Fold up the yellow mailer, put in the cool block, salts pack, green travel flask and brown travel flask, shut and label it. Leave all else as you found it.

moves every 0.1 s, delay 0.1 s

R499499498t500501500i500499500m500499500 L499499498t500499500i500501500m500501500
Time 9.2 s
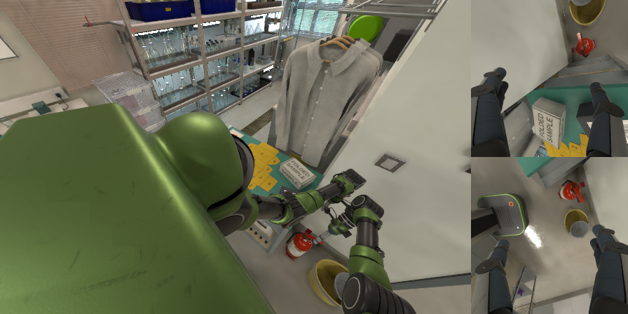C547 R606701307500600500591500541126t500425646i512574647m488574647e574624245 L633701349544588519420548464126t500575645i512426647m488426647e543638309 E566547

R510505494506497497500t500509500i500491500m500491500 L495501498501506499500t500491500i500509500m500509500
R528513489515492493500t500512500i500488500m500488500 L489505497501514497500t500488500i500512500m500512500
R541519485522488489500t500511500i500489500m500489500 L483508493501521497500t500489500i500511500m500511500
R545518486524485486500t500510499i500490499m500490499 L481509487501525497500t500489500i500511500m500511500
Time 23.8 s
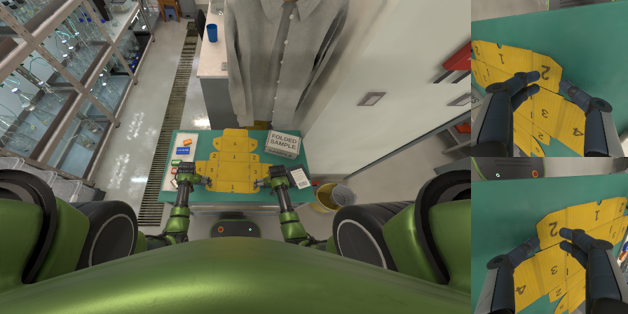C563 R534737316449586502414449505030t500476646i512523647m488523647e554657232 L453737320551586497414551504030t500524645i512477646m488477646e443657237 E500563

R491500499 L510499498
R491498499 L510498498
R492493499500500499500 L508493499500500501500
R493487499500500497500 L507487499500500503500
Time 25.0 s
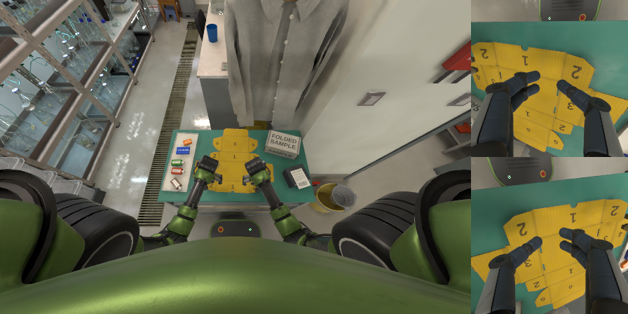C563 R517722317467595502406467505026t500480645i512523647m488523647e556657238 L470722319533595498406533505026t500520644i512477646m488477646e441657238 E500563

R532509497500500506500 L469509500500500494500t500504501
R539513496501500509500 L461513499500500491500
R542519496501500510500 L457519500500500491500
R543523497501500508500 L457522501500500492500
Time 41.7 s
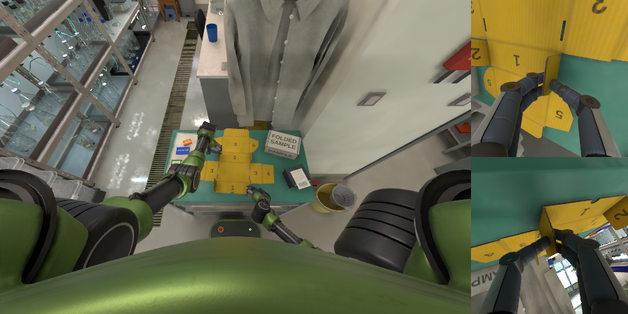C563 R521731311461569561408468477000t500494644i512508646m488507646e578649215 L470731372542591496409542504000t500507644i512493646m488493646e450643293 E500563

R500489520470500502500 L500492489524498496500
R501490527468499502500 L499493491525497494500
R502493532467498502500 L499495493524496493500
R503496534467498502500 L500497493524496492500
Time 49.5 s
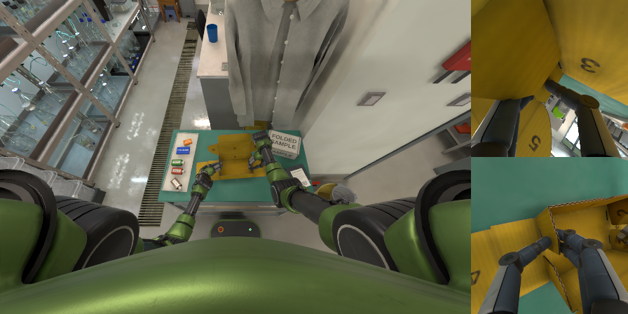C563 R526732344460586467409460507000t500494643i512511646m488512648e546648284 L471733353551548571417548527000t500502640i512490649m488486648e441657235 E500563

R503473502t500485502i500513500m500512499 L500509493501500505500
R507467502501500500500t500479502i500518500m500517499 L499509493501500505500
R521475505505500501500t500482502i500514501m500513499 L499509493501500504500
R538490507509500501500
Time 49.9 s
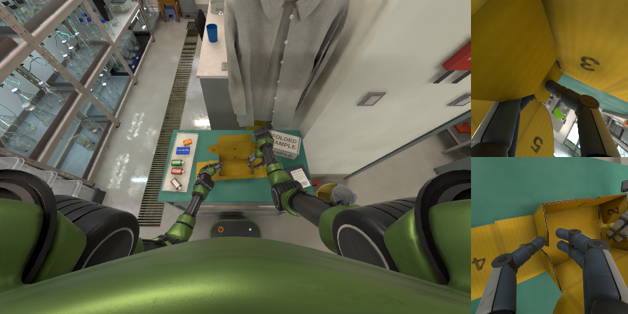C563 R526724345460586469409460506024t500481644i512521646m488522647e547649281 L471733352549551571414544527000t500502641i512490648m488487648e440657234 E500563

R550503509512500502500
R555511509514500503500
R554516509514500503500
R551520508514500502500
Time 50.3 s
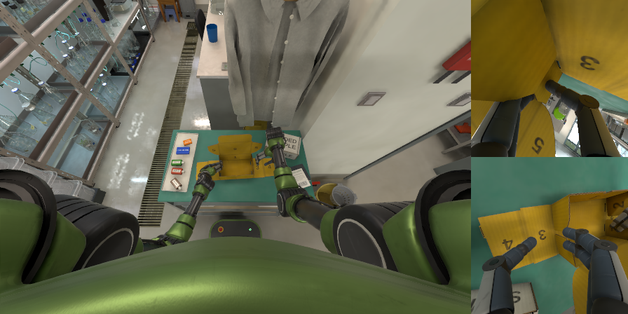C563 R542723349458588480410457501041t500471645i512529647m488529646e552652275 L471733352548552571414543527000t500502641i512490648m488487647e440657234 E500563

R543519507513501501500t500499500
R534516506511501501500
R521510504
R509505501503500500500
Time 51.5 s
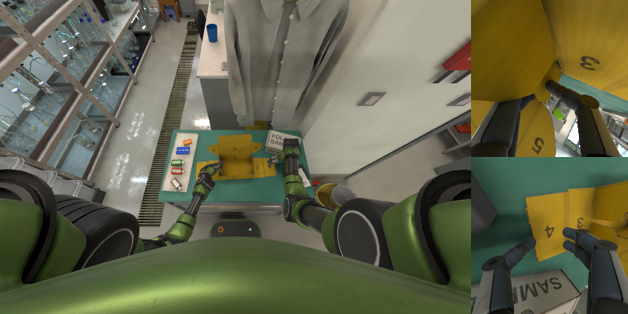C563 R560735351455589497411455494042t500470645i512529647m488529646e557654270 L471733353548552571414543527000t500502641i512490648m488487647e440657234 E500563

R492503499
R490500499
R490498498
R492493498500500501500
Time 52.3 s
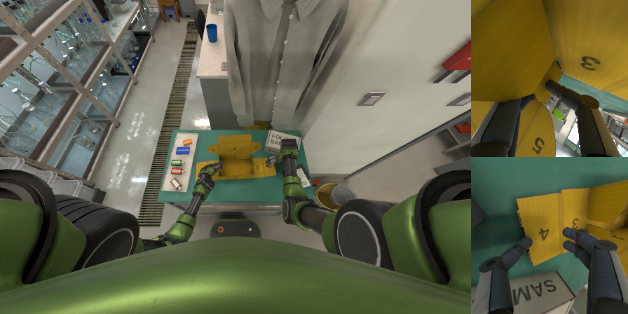C563 R556732351454589497412454494048t500464646i512529647m488529646e556654268 L471733352548552571414543527000t500502641i512490648m488487647e440657234 E500563

R478471498499500507500t500512499
R473477497500500506500t500513498
R475485497500499506500t500514498
R495496499500499506500t500512498
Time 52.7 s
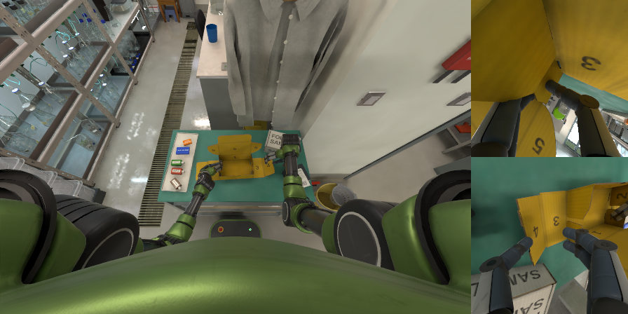C563 R551722351449586497414449495046t500466646i512529647m488529646e555655266 L471733353547552571414543527000t500502641i512490648m488487647e440657235 E500563

R521506501499500507500t500506500
R538518502499500506500t500501501
R540527502500500505500t500495501
R526532500500500504500t500493501
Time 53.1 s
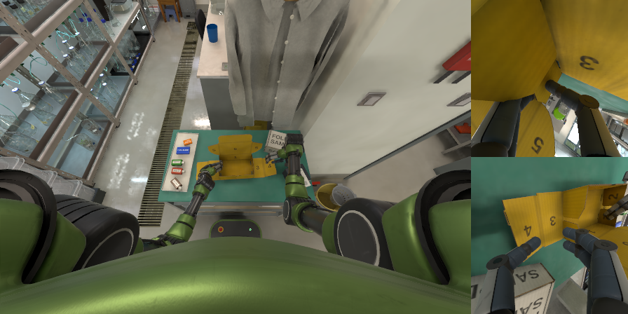C563 R555722351443582496418443495034t500478645i512529647m488529646e558654268 L472733353548552571414543527000t500502641i512490648m488487647e441657234 E500563

R509531500500500503500t500494501
R492522499500500506500t500496500
R482509498500500509500t500498500
R478490497500500509500
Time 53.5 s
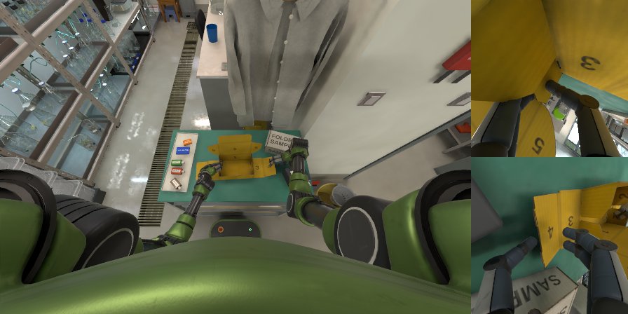C563 R560733351438579496422438495041t500471646i512529647m488529646e560652273 L471733352548552571414543527000t500502641i512490648m488487647e440657234 E500563

R479477498500500507500
R485479498
hold
R497496499
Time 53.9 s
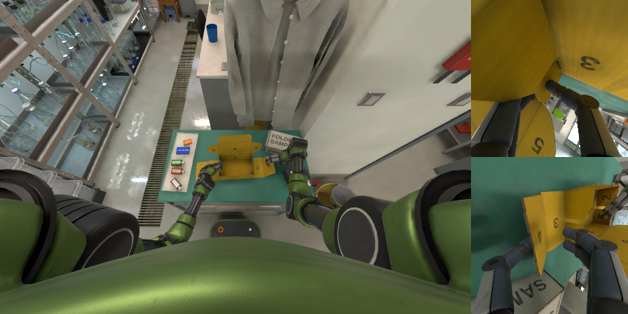C563 R553728351432573496427432495043t500469645i512529647m488529646e559653271 L471733352548552571414543527000t500502641i512490648m488487647e440657234 E500563

R499499500500500501500
Rt500501500
hold
hold
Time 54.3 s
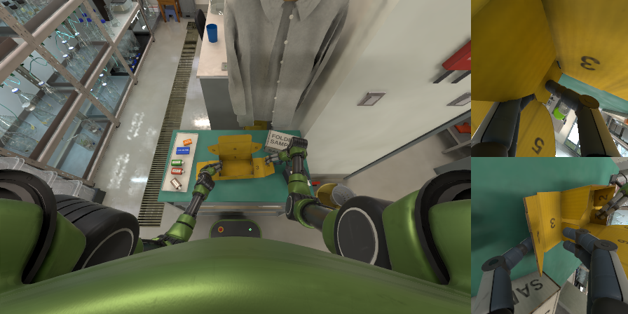C563 R552727351431572496428431495043t500469645i512529647m488529646e559653271 L471733352548552571414543527000t500502641i512490648m488487647e440657234 E500563

hold
R490482499500500502500
R480464498499500504500
R468455497499500504500
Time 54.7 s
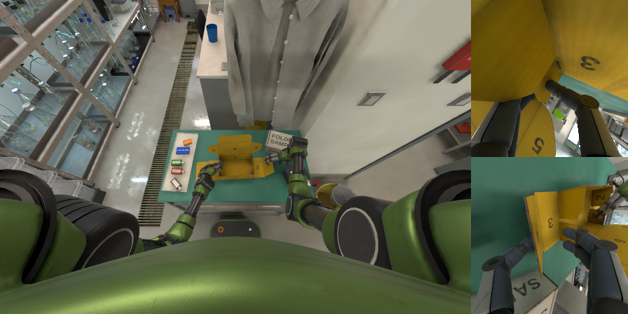C563 R550724351430571496429430495043t500469645i512529647m488529646e559653270 L471733352548552571414543527000t500502641i512490648m488487647e440657234 E500563

R459456496500500504500t500502500
R450464496
R444473496
R441485496500500499500
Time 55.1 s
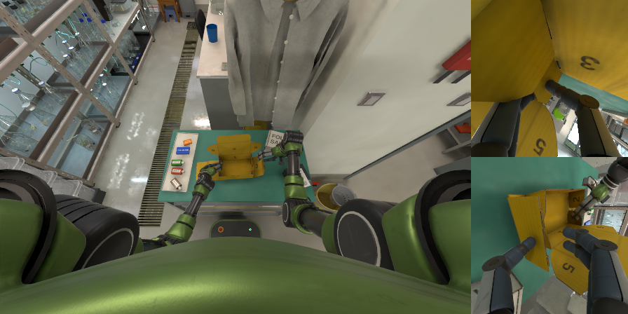C563 R536709350428569496431428495042t500470646i512529647m488529646e556655266 L471733353548552571414543527000t500502641i512490648m488488647e440657234 E500563

R441496495500500497500
R449509496500500494500
R460520496500500491500
R475529498501500489500
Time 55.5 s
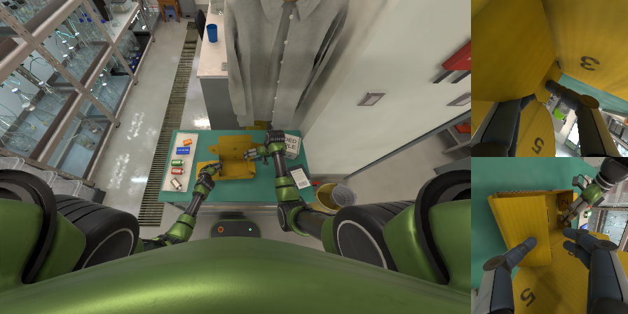C563 R516709348432573496427431496040t500472645i512529647m488529646e551655264 L471733353548552571414543527000t500502641i512490648m488487647e440657234 E500563

R487533498501500488500t500499500
R497527499501500490500
R501518499500500493500t500498500
R502505500500500498500t500497501
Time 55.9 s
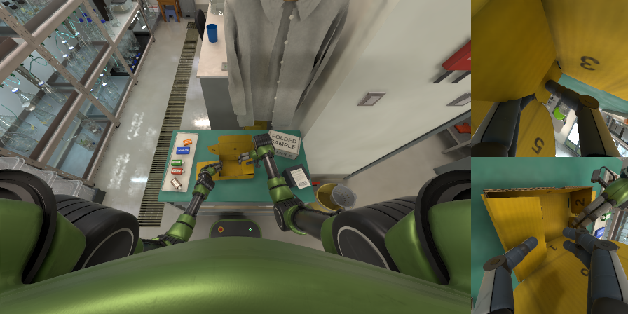C563 R512719348442581497419442495039t500473645i512529647m488529646e549655265 L471733353548552571414543527000t500502641i512490648m488487647e440657234 E500563

R502493500500500502500t500496501
R505476500500500508500t500495501
R512462500499500512500
R529460501499500514500t500497501
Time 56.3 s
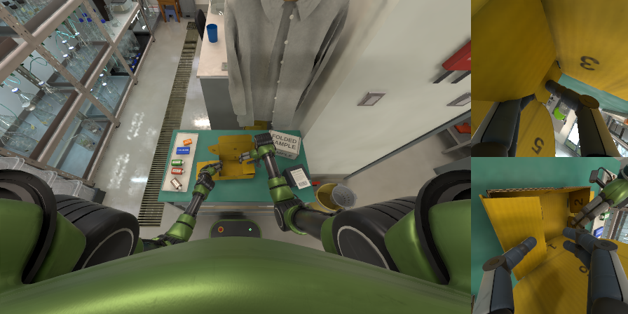C563 R513715348439579497421439495042t500470645i512529647m488529646e549655265 L471733353548552571414543527000t500502641i512490648m488487647e440657234 E500563

R546468502499499514500
R559483503499499514500
R563495504499500512500
R564505504500500511500t500502499
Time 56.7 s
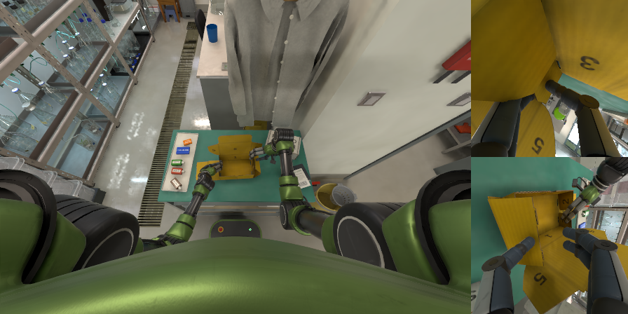C563 R529705349427568495432427496044t500468646i512529647m488529646e553655265 L471733353548552571414543527000t500502641i512490648m488487647e440657235 E500563

R562510503500500509500
R559513503500500507500
R553513502500500505500
R536508502500500503500
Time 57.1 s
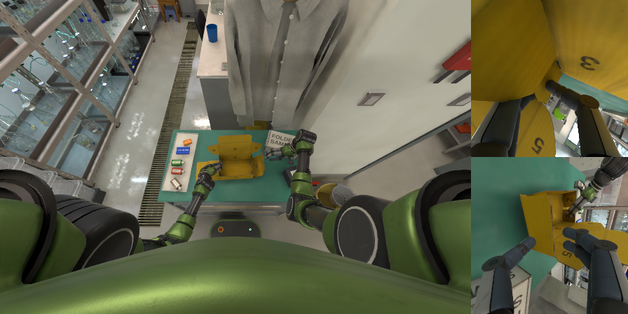C563 R550708351419559495441419496042t500470645i512529647m488529646e560653269 L471733353548552571414543527000t500502641i512490648m488487647e440657234 E500563

hold
R504501499
hold
hold
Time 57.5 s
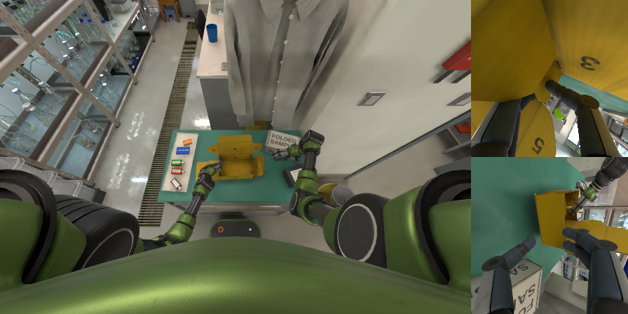C563 R557710351418557495443418496042t500470645i512529647m488529646e563652273 L471733352548552571414543527000t500502641i512490648m488487647e440657234 E500563

R488510498500500502500t500505500i500495500m500495500 L498511494500501501500
R479521496500500504500 L498512494498501500500
R479536493499500505500t500505500i500495500
R486543492499501505500
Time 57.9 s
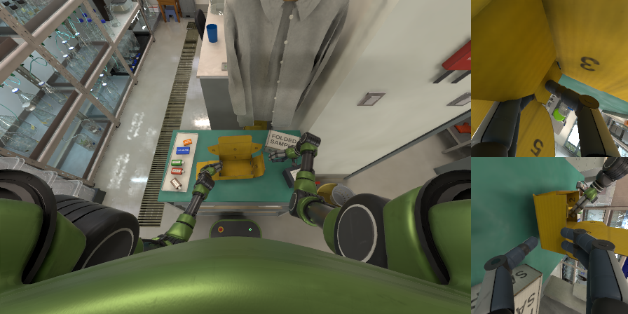C563 R553715350417555495445416496034t500474645i512525647m488525646e563652273 L471734353548553570414543527000t500502641i512490648m488487647e440657235 E500563

R491542491500501504500t500508498i500493498m500494499
R491533491500501503500t500502500i500498500m500499500
R485513490500500502500t500499500i500501500
R476495490t500497501
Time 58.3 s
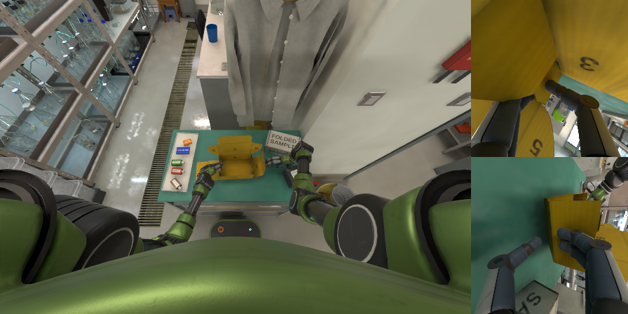C563 R549728347414550495450414497026t500478645i512521646m488522646e563652274 L471734353548553570414543527000t500502641i512490648m488487647e440657235 E500563

R470485492
R466485495
R464489497
R464494497500500499500
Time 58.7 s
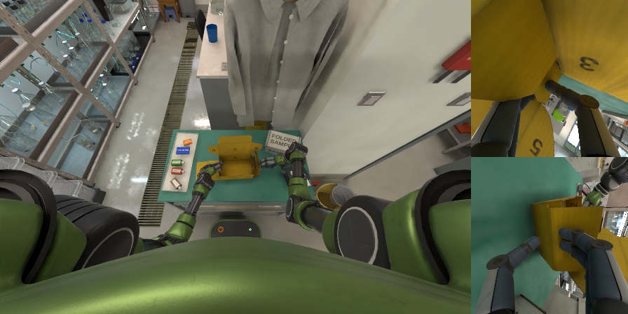C563 R538724345414550495450413497030t500476645i512523646m488523646e559654269 L471734353548553570414543527000t500502641i512490648m488487647e440657235 E500563

R470501498501500496500
R477507498501500493500
R484510499501500490500m500500501
R487511499501500487500
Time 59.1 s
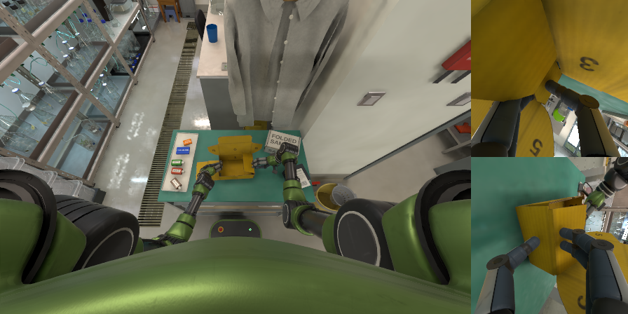C563 R528725344417555495445417496031t500476645i512524646m488524646e556655265 L471734353548553570414544527000t500502641i512490648m488487647e440657235 E500563

R490513499501500483500
R491514499501500480500i500499501
R491515499501500478500
R492515499501500476500
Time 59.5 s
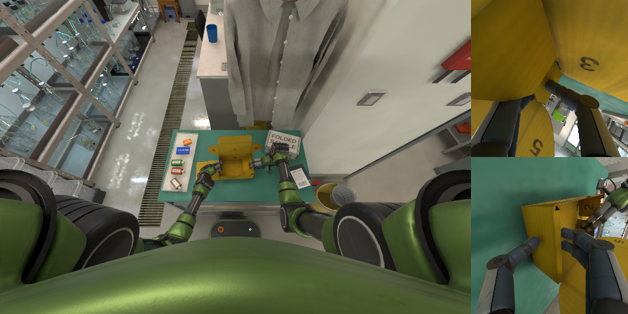C563 R526729345430571496429430496031t500476645i512524647m488524647e553655263 L471734353548553570414543527000t500502641i512490648m488487647e440657235 E500563

R493514499501500476500m500498500
R494512499502500476500
R495510499502500476500i500497500m500497500
R495509499501500476500
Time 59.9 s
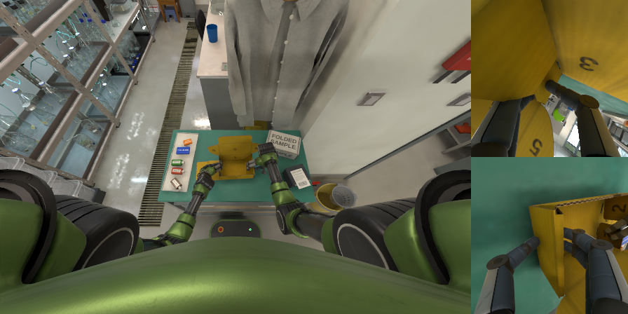C563 R524733344453588497412453494031t500476645i512524647m488524647e550655263 L471734353548553570414544527000t500502641i512490648m488487647e440657235 E500563

R495508499501500476500
R496507499501500476500
R497506499501500476500m500499500
R498505500501500478500
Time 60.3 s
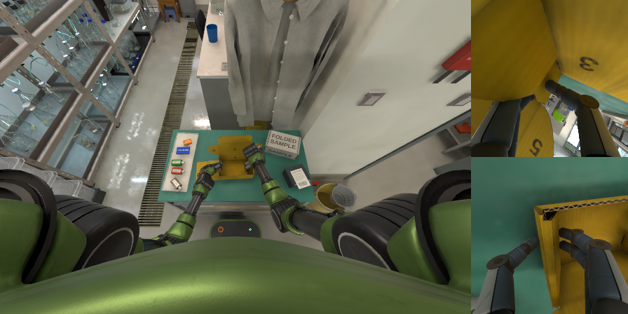C563 R523736344480598499402480494029t500476645i512522647m488522647e546655265 L471734353548553570414544527000t500502641i512490648m488487647e440657235 E500563

R500504500501500485500m500500499
R501502500501500492500i500501499
Rm500501499
Rm500502500
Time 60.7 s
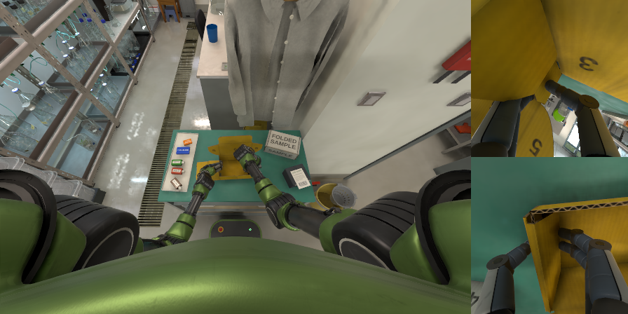C563 R523737344497600500400497494029t500476645i512522646m488521646e542653269 L471734353549553570414544527000t500502641i512490648m488487647e441657235 E500563

Ri500501500
Rt500504500i500501501m500502501
R500501499499501499500t500505500i500501501
R500501498499501497500t500505500
R501502498t500504499i500497500m500497500
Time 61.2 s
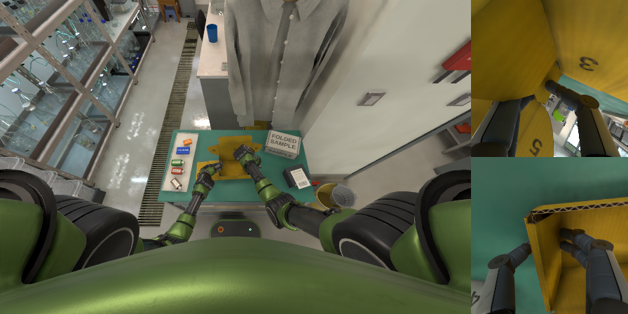C563 R523737344498600500400498494028t500478646i512523646m488523646e541653269 L471734353549553570414544527000t500502641i512490648m488487647e440657235 E500563

R503502498500500497500t500514494i500488496m500488496
R504502498t500523489i500481493m500480493
R504501499t500524488i500481493m500481493
R502500500t500522490i500485495m500485495
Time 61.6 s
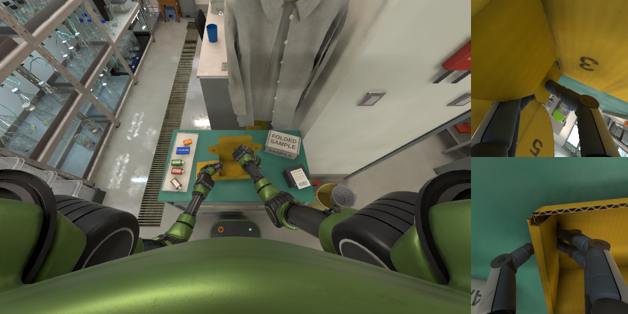C563 R524737344501600500400501495012t500486643i512515644m488515644e541653270 L471734353549553570414544527000t500502640i512490648m488487647e440657235 E500563

R501499501500500500500
Ri500487496m500488496
R501500500i500486495m500486495 L500511495
R509500501t500518491i500485494m500485494 L509511495
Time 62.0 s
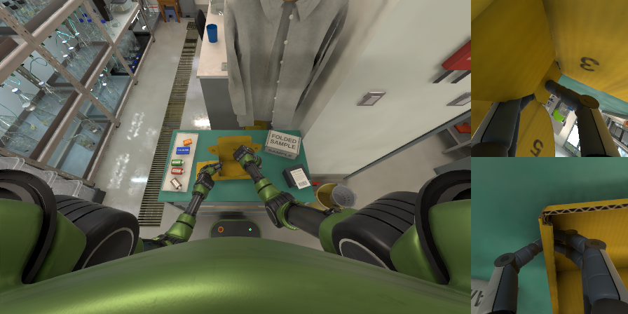C563 R525738343502600499400502495004t500491641i512512644m488512644e541653270 L471734353548553570414544527000t500502640i512490648m488487647e440657235 E500563

R518500501i500485494 L518511496
R527500502 L525511496500500501500
R529500501i500484493m500484493 L527511497
R522500501 L520511498
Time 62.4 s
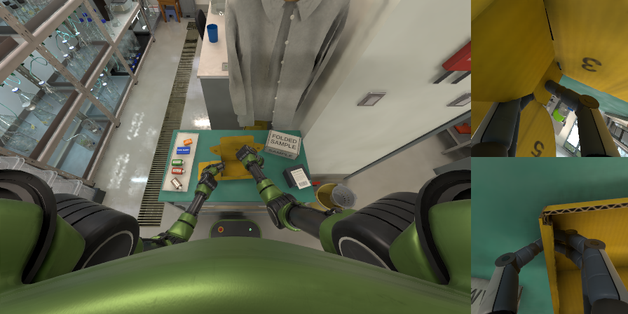C563 R531738344501600500400501495004t500492642i512512644m488512644e544654269 L476734353548553570414544526000t500501640i512489649m488487647e441657237 E500563

L511511498
hold
hold
hold
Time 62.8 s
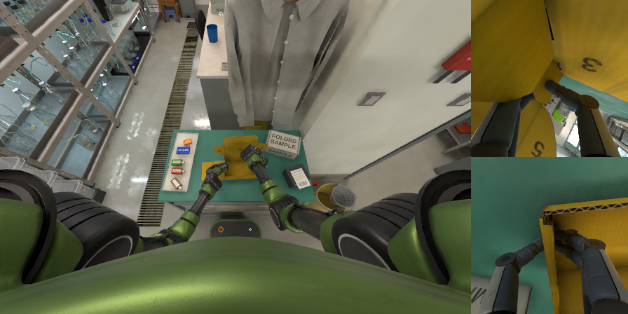C563 R535738344501600499400501495004t500492642i512512644m488512644e545654267 L481734353548553570414543526000t500501640i512489649m488487647e440657238 E500563

R502500500504500501500 L501510498t500491496i500513494m500514495
R502501499508500503500 L501509498t500501500i500500501m500501500
R501501498511499505500 L501508498t500502500i500499500m500499500
R501501498512499506500t500517491i500483492m500483492 L501505497t500503501i500498500m500498500
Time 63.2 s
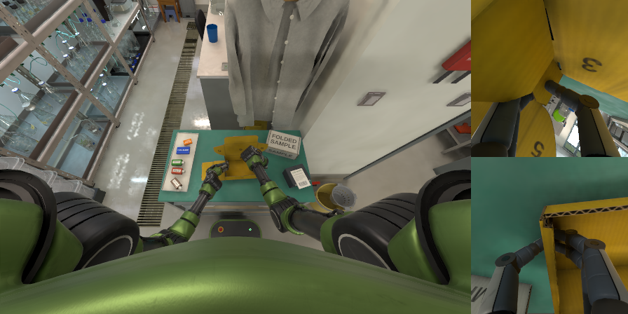C563 R535738344500600503400500495004t500492642i512512644m488512644e546655264 L481734353548553570414544526000t500501640i512487649m488486648e441657238 E500563

R500500497512499506500 L499499496t500505501i500498499m500497500
R499500497512499506500 L497490494t500511503i500493498m500494499
R499500496512499505500 L495478493t500515504i500495497m500496499
R499501496512499505500 L495467493501501500500t500512504i500497498m500498499
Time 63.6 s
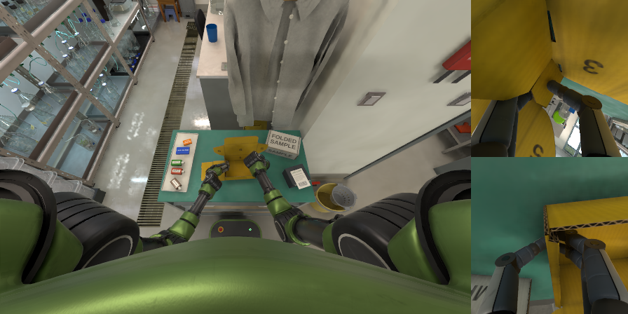C563 R534738343493598517400494493003t500492642i512511644m488512645e549657254 L481733351548554569414544526007t500507641i512483649m488483647e440657236 E500563

L497457500497504497500t500506503i500500499
R499502498504499502500t500517492i500485494m500482491 L502453507492508495500t500503502i500502500m500501500
L517456512489511492500
L532465512488512491500
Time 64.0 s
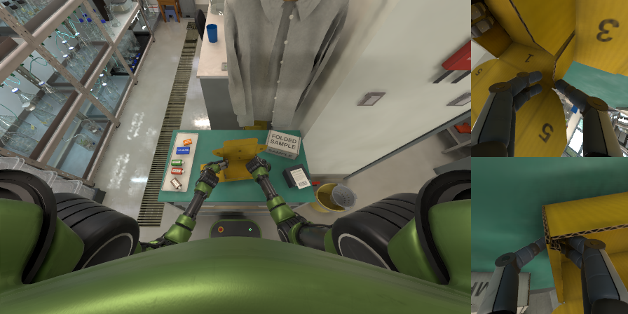C563 R534737344488596527401490491003t500492642i512511643m488512645e551657250 L480719351552555565416547528020t500518645i512480647m488481647e438656232 E500563

L545479509488513491500
R500502498 L552491505488513491500
L555500502487512491500
L556503501487512491500
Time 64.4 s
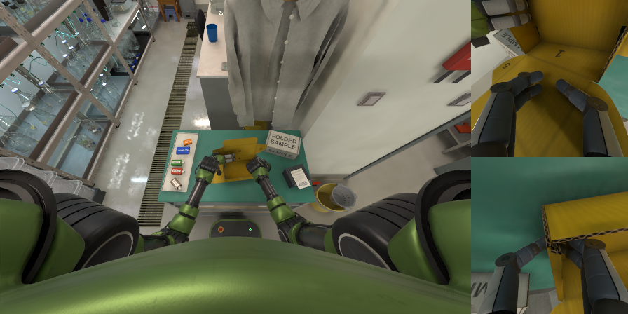C563 R534738343488596527401490491003t500491642i512511643m488512645e551657249 L494711354567557548426560532020t500519646i512482647m488482647e442657241 E500563

L556504501487512491500
Rt500516492m500481490 L555505501487513491500
L553505501488512492500
L551505501488511492500
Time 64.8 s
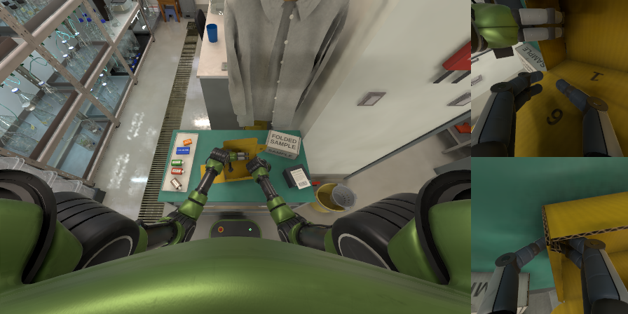C563 R534737343488596527401490491003t500491642i512511643m488512645e551657249 L514712354579555528438572531020t500519646i512482647m488482647e447657255 E500563

L543504501490510493500
L534504500492508494500
L520508500495505497500
L509512499
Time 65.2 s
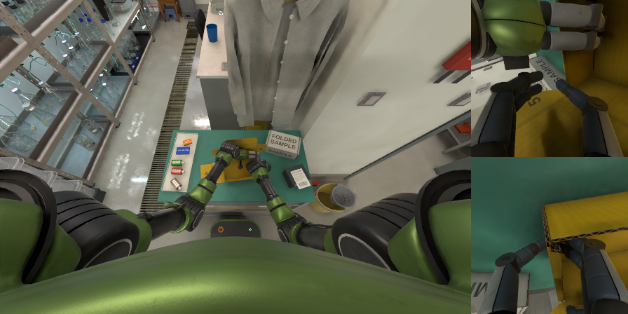C563 R534738343488596527401490491003t500491642i512511643m488512645e551657248 L531714354586550510449581528020t500519646i512482647m488482647e454653267 E500563

L502515499
Rt500516493i500486495m500480489 L499515499
L498515498
L498515497t500504501
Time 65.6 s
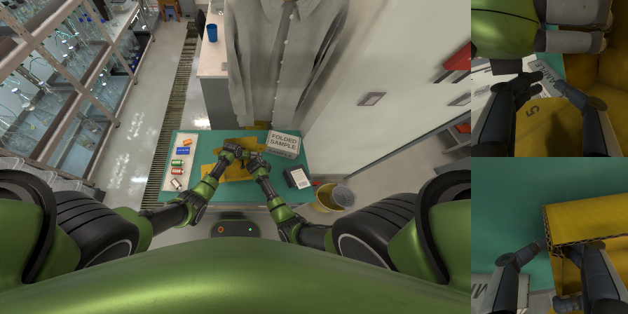C563 R534738342488596526401490491003t500491642i512511643m488512645e551657248 L533718355587549508450582527017t500516645i512482647m488482647e456652271 E500563

L498516497t500508502
L498516496t500513504
Lt500518506
Lt500523508
